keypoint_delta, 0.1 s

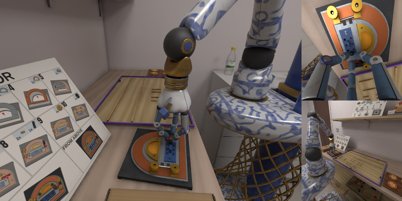R 65 287 382, -1 100 0, -60 0 80, 14, tips 0 -15 146, 13 8 146, -13 8 146. Base. Camera 348, 0 42 91, 100 -1 0

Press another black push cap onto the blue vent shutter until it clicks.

R500500500503501497498501504t500498500i502501500m498501500 B500500500
